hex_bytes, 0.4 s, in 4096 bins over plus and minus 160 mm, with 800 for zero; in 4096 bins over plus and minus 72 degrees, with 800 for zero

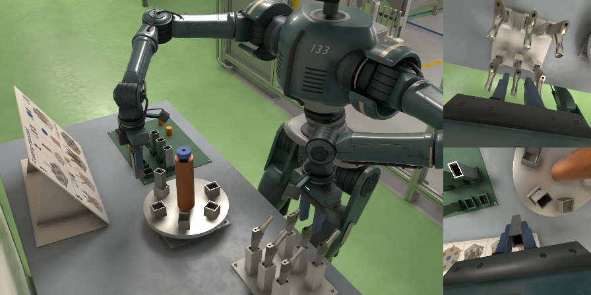R -225 753 1007, 0 100 1, 50 0 -86, 19. L 208 727 753, 0 100 -1, -51 0 86, 33. Base. Camera 895, 1 57 82, 100 -1 0

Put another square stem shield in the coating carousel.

7A2C416BE800800800FEF800800800800800800B3C800800800
